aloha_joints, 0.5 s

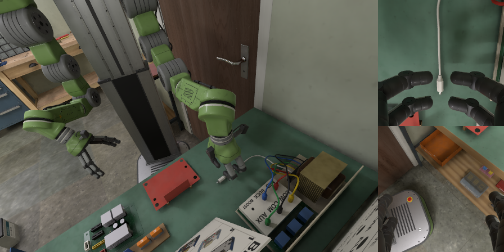R joints 9 -9 -12 137 86 -136 78, 364 -105 53, 18 52 -83, 92 -38 -4, 126, tips 18 -74 147, 18 74 147, -18 74 147, -18 -74 147. L joints 12 14 42 48 130 131 -42, 575 309 54, -1 4 -100, 95 31 0, 20, tips 19 18 131, 18 -18 130, -18 -18 130, -18 18 131. Torso joints 728. Base. Camera 889 209 560, -74 4 -67, 23 95 -19
[0.202, 0.247, 0.731, 0.838, 2.270, 2.286, -0.727, 0.16, 0.019, 0.018, 0.131, 0.018, -0.018, 0.130, -0.018, -0.018, 0.130, -0.018, 0.018, 0.131, 0.164, -0.150, -0.203, 2.388, 1.496, -2.368, 1.359, 1.00, 0.018, -0.074, 0.147, 0.018, 0.074, 0.147, -0.018, 0.074, 0.147, -0.018, -0.074, 0.147, 0.728, 0.000, 0.000, 0.000]

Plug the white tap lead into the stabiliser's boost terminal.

[0.219, 0.251, 0.690, 0.856, 2.333, 2.255, -0.662, 0.16, 0.019, 0.018, 0.131, 0.018, -0.018, 0.130, -0.018, -0.018, 0.131, -0.018, 0.018, 0.131, 0.164, -0.150, -0.203, 2.388, 1.495, -2.368, 1.359, 1.00, 0.018, -0.074, 0.147, 0.018, 0.074, 0.147, -0.018, 0.074, 0.147, -0.018, -0.074, 0.147, 0.728, 0.000, 0.000, 0.000]
